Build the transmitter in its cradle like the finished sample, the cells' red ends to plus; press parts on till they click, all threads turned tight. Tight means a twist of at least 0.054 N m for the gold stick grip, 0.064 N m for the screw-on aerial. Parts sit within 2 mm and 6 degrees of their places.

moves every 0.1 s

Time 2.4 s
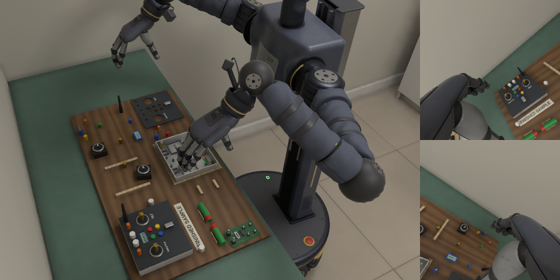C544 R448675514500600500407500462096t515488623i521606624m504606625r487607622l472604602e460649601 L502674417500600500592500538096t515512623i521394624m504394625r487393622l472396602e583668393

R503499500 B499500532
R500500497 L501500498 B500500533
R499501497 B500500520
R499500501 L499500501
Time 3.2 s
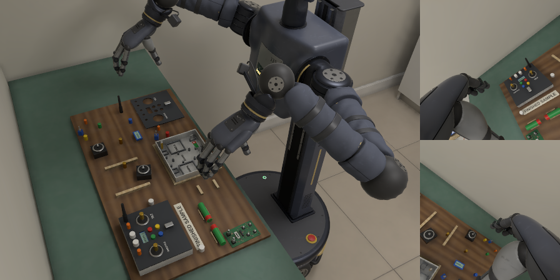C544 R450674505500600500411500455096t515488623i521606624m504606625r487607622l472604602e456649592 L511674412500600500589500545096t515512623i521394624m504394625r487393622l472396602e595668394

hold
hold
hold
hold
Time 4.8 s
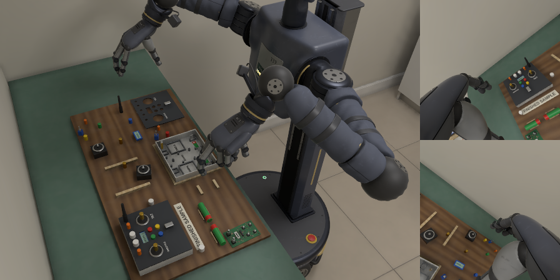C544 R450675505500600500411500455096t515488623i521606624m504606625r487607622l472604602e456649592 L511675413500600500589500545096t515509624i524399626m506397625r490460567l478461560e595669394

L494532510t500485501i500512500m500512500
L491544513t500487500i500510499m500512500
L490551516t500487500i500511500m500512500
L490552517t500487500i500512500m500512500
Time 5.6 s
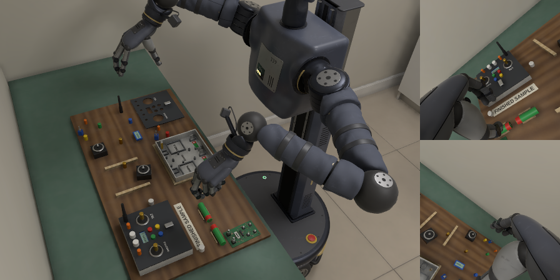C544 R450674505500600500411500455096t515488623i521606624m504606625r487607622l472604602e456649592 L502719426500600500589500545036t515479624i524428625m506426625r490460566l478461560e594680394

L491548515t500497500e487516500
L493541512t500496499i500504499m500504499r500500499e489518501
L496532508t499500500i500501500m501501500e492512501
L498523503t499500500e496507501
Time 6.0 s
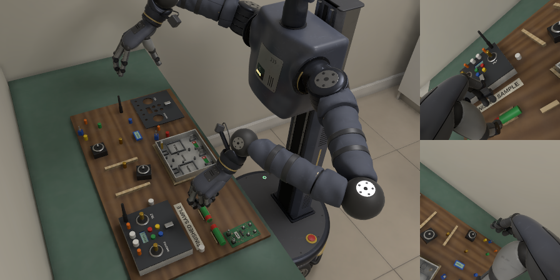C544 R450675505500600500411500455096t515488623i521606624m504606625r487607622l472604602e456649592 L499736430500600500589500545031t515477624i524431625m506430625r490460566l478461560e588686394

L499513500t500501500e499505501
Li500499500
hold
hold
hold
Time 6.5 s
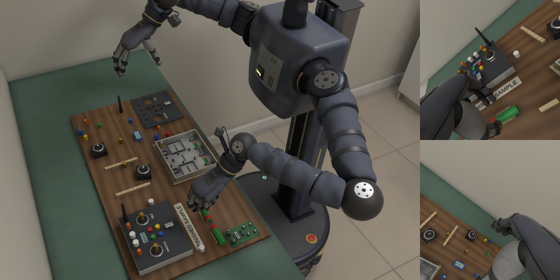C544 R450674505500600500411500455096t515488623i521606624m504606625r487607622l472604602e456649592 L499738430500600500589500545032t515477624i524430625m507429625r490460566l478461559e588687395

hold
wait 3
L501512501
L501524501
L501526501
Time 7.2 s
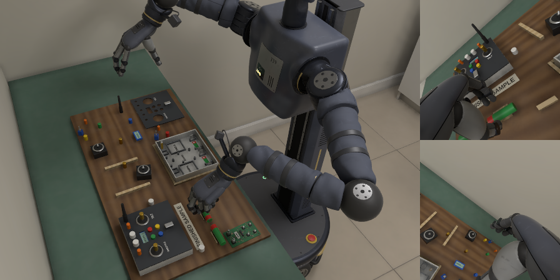C544 R450674505500600500411500455096t515488623i521606624m504606625r487607622l472604602e456649592 L499743431500600500589500545032t515477624i524430625m507429625r490460566l478461559e588689395

L501522500t500497500i500504500m500504500
L500513500t500496500m500505500
Li500505500m500505500
Lt500497500i500505500m500505500
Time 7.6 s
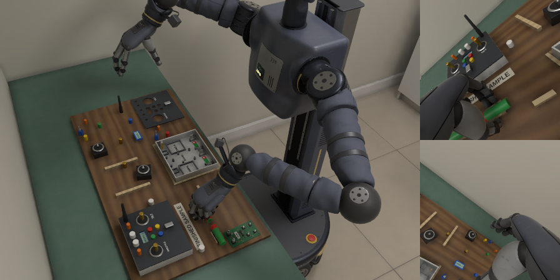C544 R450674505500600500411500455096t515488623i521606624m504606625r487607622l472604602e456649592 L499749431500600500589500545025t515474624i524433625m507433625r490460566l478461559e588691395

Lt500497500i500502500m499500500
Li500499500
Lt500497501m500499500
Lt500497501
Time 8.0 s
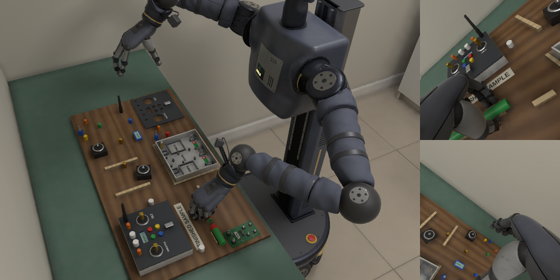C544 R450675505500600500411500455096t515488623i521606624m504606625r487607622l472604602e456649592 L499749431500600500589500545023t515471624i524433626m506433626r490460566l478461559e588691395

Lt500496500
Lt500497499i499503499m500503499
Lt500493498i499505499m500505498r500499499l501499499
Li499506499m499506498r500499498l501499498
Lr500500497
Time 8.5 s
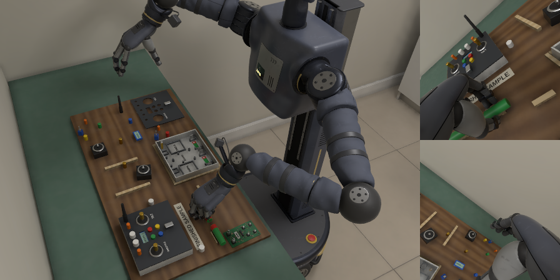C544 R450675505500600500411500455096t515488623i521606624m504606625r487607622l472604602e456649592 L499749431500600500589500545019t515468624i523434625m506434625r490459564l479460558e588691395

Li500504499r500500497l500500498
L501501500t501494498m500503499
Ll500500499
hold
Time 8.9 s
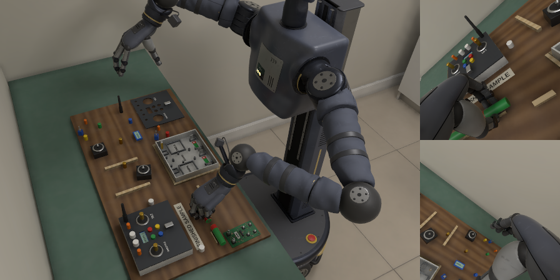C544 R450674505500600500411500455096t515488623i521606624m504606625r487607622l472604602e456649592 L499749431500600500589500545015t515465623i524436625m506436625r490460562l478460556e588691395

Lt500495499i499504499m500503499l500500499
L501500500
L501490501500501500500t501493498i499505499m500504499r500499498l501499498
L500478503500504500500t501493498i499506499m500506499
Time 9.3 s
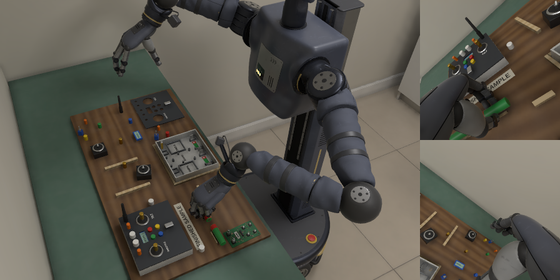C544 R450675505500600500411500455096t515488623i521606624m504606625r487607622l472604602e456649592 L500746431500600500590500543013t515465623i523436625m506436625r490459561l479460555e589691395

L498475513499516502500t501491497m500506498r500499498
L497481524499530503500t501489497i500506499m500506498l500500499
L497489531500539504500t501487496i500507498m500506497r500499498l500500499
L496496534500543505500t501486496m500507498l500500499
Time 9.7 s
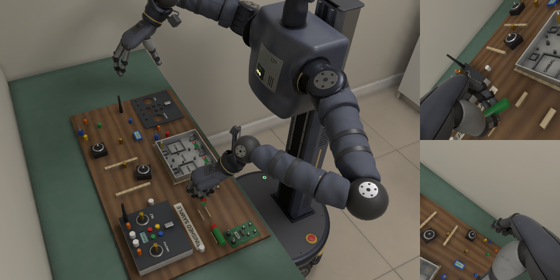C544 R450674505500600500411500455096t515488623i521606624m504606625r487607622l472604602e456649592 L498739442495600500600505498012t515465624i524437625m506437625r490458559l479459554e591687395

L496499535501544506500t501485495i499508497m499508497r500499498l500499499e497494499
L495499534502544506500t502483494i498509497m499509497l500499499
L495498533503543505500
L495499533504542504500t502481493i498510497m500510496r500500499l500500499
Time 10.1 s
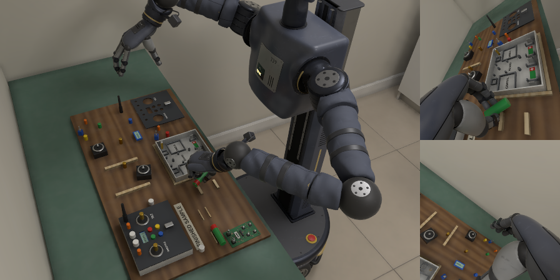C544 R450674505500600500411500455096t515488623i521606624m504606625r487607622l472604602e456649592 L496739457490599507578512438012t515465624i523438625m506438625r490457558l478458552e587686394

L494499533505543504500
L494499534505545503500
L494498536505546502500r499499499l500500499
L494498537506547502500
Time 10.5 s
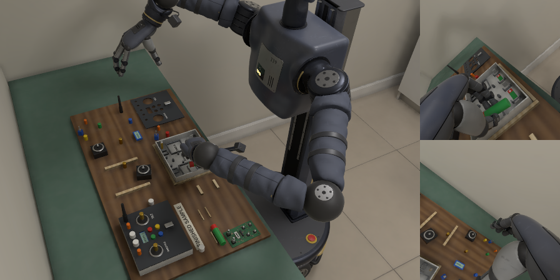C544 R450674505500600500411500455096t515488623i521606624m504606625r487607622l472604602e456649592 L494738472496598520521520404012t515465624i523438625m507438625r490457557l478459551e568692397

L493499537506547501500
L493499537506546500500e432513534
L493498537505546499500e431507542
L493499537504546498500e432505552
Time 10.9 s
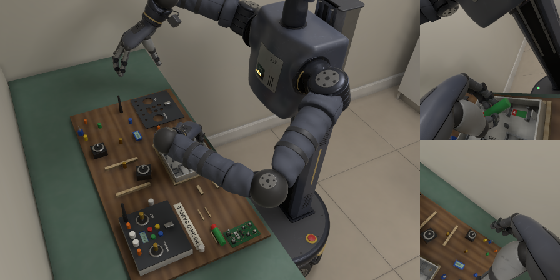C544 R450675505500600500411500455096t515488623i521606624m504606625r487607622l472604602e456649592 L491738489513596526455529415012t515465624i523438625m507438625r489457556l478459551e539698411

L494499536504544497500e438501558
L494499534503541497500e446497562
L496503527502533497500e461497554
L498509519501522498500e475498540
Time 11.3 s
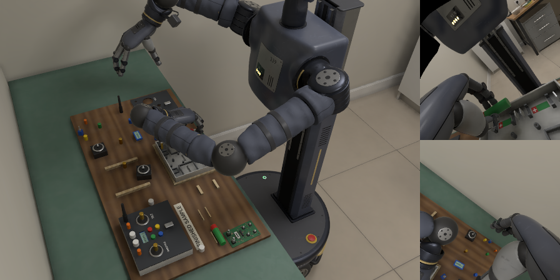C544 R450675505500600500411500455096t515488623i521606624m504606625r487607622l472604602e456649592 L489739502531593518419536453012t515465624i523438625m507438625r489457556l478459551e516698436

L499508509500511499500e488497521
L500503502500504500500e496497507
hold
hold
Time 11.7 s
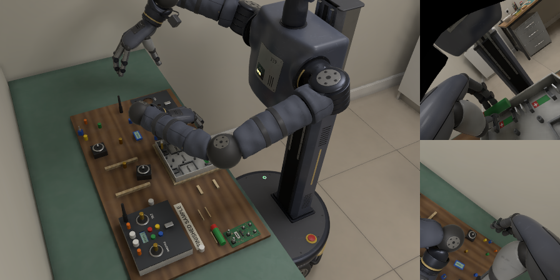C544 R450674505500600500411500455096t515488623i521606624m504606625r487607622l472604602e456649592 L489740503532593516417536458012t515465624i523438625m507438625r489457556l478459551e512697442

L499505501496499499500
L499509501493499497500
L499510501493499497500
L500508501495499498500
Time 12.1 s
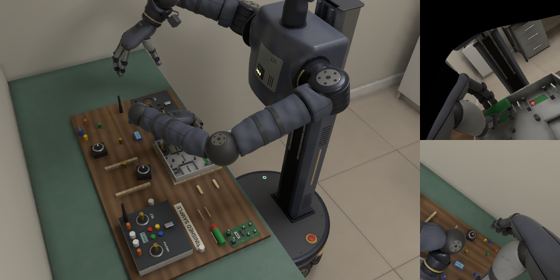C544 R450675505500600500411500455096t515488623i521606624m504606625r487607622l472604602e456649592 L489744503535593509419535454012t515465624i523438625m507438625r489457556l478459551e511698445

L500505502498500499500
L499502503
L499501502503500501500
L500501500505500503500
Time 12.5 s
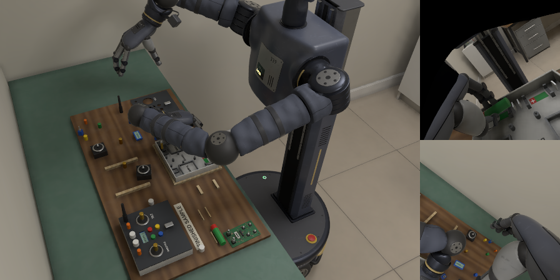C544 R450675505500600500411500455096t515488623i521606624m504606625r487607622l472604602e456649592 L489745504535593510418536455012t515465624i523438625m507438625r489457556l478459551e511699446

L500502498506500503500
L501503499506500503500
L501504499
L500504499
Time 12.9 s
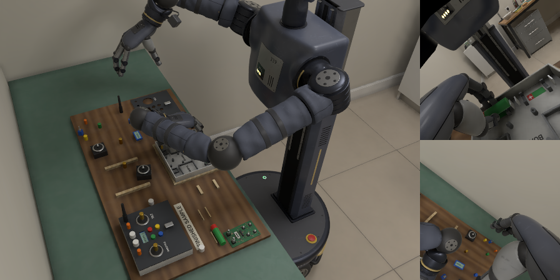C544 R450674505500600500411500455096t515488623i521606624m504606625r487607622l472604602e456649592 L489746503532593516417536457012t515465624i523438625m507438625r489457556l478459551e513700443

L500504500
L501504500
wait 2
L500503500t501485495i500507498m499507497
Lt500495498i500502499m500503499
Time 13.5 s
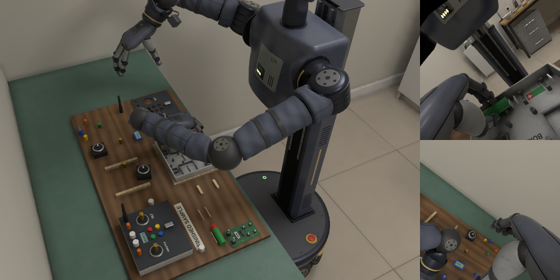C544 R450675505500600500411500455096t515488623i521606624m504606625r487607622l472604602e456649592 L489747503532593516417536457012t515465624i524438625m506438625r489457556l478459551e513701443

L501502500500500500500t500501500i500499500m500499500
Lt500502500i499498500m500498500
Lt500503500i499497500m500496500
Li500497500
Li500497500
hold
Lm500497501
L501501500i500497501
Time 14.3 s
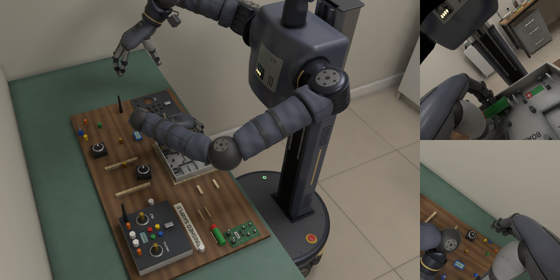C544 R450675505500600500411500455096t515488623i521606624m504606625r487607622l472604602e456649592 L489747503532593517417536457019t515468624i523435625m506435624r489457556l478459551e513701443

Lm501497501
L500500500
L499496500
L500486499m500498501e498491496
L501477497500497500500t500506500i500495500m500495501r500501501l500501501e500487489
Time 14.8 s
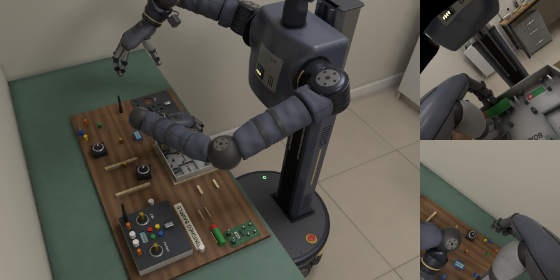C544 R450675505500600500411500455096t515488623i521606624m504606625r487607622l472604602e456649592 L488744503532593516417536457021t515468624i523432626m507432625r489457556l478459551e513699443

L504480485499486501500t500507500i500497500m499497500r500500502l501501504
L507487471498473503500t500507501r501503504l501501503
L511493458497462503500i501500500r500502507l501501505
L513496451496455503500l501501504e569496428
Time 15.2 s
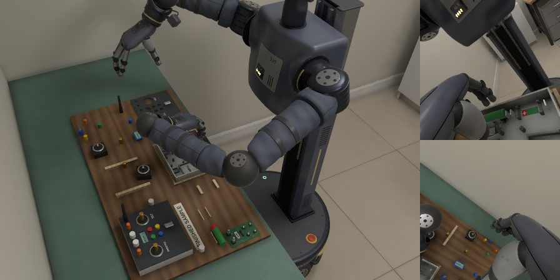C544 R450675505500600500411500455096t515488623i521606624m504606625r487607622l472604602e456649592 L490738495523595522431532435031t515475624i523429625m506429625r490459560l478460554e526697422

L514497450496452503500l501501504e577491436
L513497452495452502500r500500502e582487448
L513498453495452501500r500500502l500500502e582484461
L513498452495452500500e581480472
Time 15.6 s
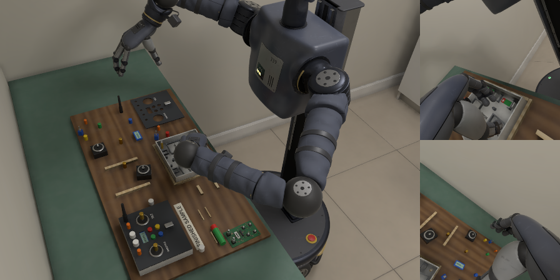C544 R450674505500600500411500455096t515488623i521606624m504606625r487607622l472604602e456649592 L496737471500597523500523403032t515477625i524429626m506430625r490460565l479461559e561692399

L512497452495452499500
L511497452495452498500
L511497452495452497500
L511497453496452496500
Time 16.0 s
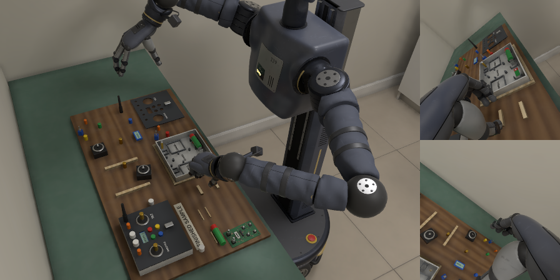C544 R450674505500600500411500455096t515488623i521606624m504606625r487607622l472604602e456649592 L501736449490599511566515426032t515477625i524429626m506430625r490460566l478461560e592682394

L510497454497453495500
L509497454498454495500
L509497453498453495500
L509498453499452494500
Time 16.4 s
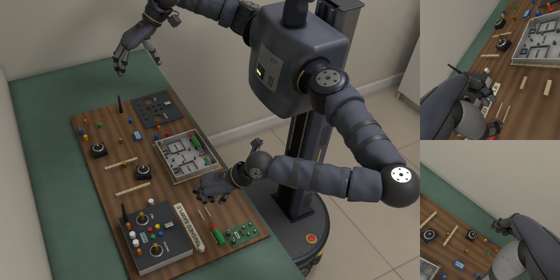C544 R450674505500600500411500455096t515488623i521606624m504606625r487607622l472604602e456649592 L506734429493600501599507487032t515477625i524429626m506430625r490460566l478461560e607677397

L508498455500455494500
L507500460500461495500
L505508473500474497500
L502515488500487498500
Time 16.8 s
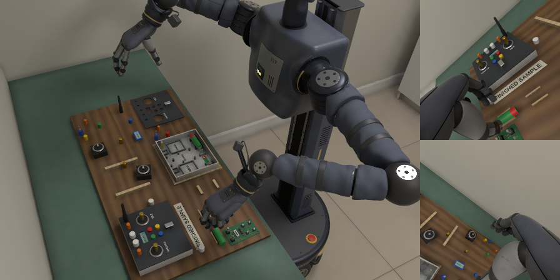C544 R450675505500600500411500455096t515488623i521606624m504606625r487607622l472604602e456649592 L509735412499600500591501541032t515477625i524429626m506429625r490460566l478461560e609677397

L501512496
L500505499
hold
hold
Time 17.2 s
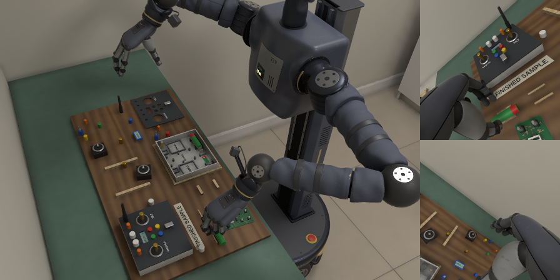C544 R450674505500600500411500455096t515488623i521606624m504606625r487607622l472604602e456649592 L509738411500600500590500545032t515477625i524429626m506430625r490460566l478461560e608678397

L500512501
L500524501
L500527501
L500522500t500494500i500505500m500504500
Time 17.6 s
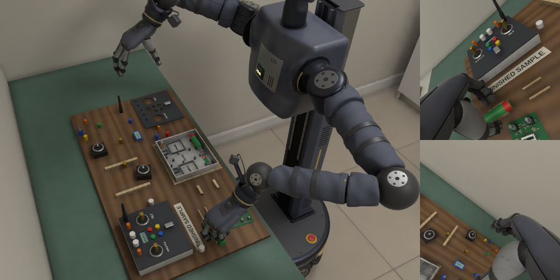C544 R450675505500600500411500455096t515488623i521606624m504606625r487607622l472604602e456649592 L509747412500600500590500544032t515476625i524430626m506430625r490460566l478461560e606680397

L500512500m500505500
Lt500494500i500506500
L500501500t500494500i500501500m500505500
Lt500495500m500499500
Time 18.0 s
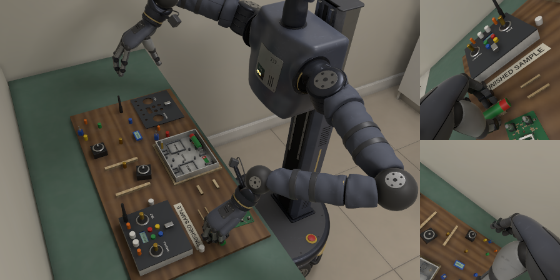C544 R450674505500600500411500455096t515488623i521606624m504606625r487607622l472604602e456649592 L509749412500600500590500544022t515471625i524433626m506434626r490460566l478461560e605681397

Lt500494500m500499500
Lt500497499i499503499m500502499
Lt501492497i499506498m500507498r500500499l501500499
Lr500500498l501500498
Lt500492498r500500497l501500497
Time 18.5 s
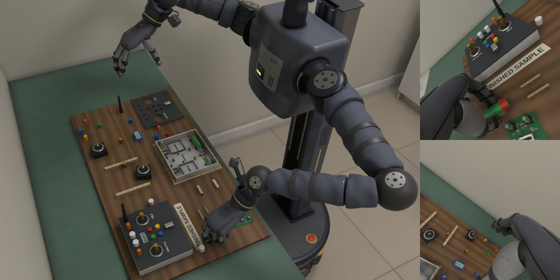C544 R450675505500600500411500455096t515488623i521606624m504606625r487607622l472604602e456649592 L509749411500600500590500544018t515468624i524435625m506435625r490460565l479461559e605681397

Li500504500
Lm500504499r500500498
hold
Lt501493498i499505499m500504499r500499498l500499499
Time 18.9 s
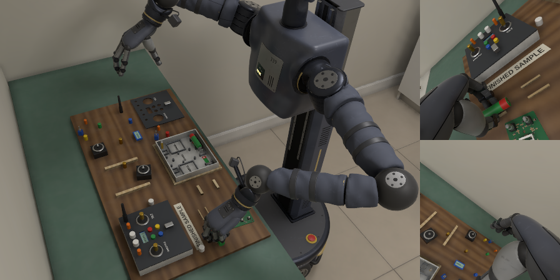C544 R450674505500600500411500455096t515488623i521606624m504606625r487607622l472604602e456649592 L509749412500600500590500544014t515465624i524436625m507436625r490460563l479461557e606680397

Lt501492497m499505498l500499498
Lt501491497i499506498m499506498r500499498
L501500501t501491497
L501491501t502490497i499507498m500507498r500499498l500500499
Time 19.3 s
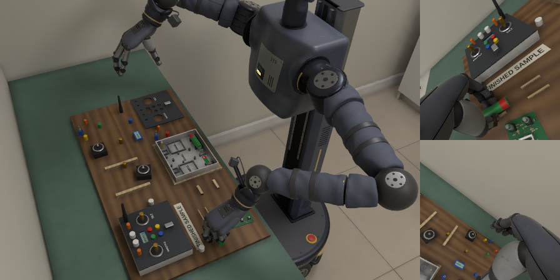C544 R450675505500600500411500455096t515488623i521606624m504606625r487607622l472604602e456649592 L509749412500600500590500544013t515464623i524436625m506436625r490459561l479460555e606680397

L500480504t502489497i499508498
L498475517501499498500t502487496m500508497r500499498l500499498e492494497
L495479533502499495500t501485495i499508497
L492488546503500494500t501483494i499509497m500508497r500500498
